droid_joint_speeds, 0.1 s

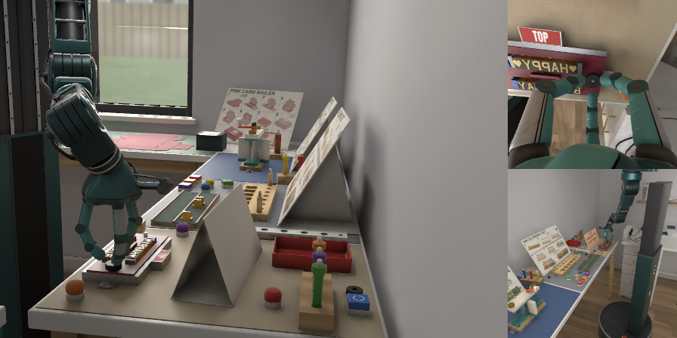R joints 51 35 51 32 -110 55, 400 -302 51, 0 0 -100, -20 -98 0, 28, tips 0 -22 152, 20 11 152, -19 11 152. Torso joints 826. Base. Camera 891 -990 372, -32 93 -20, 94 34 4

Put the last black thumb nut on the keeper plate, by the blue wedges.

[0.00, -0.01, 0.03, 0.00, -0.01, 0.01, 0.80, 0.000, 0.000, 0.000, 0.000, 0.000, 0.000, 0.000, 0.000, 0.000, 0.000, 0.000, 0.000, 0.00]
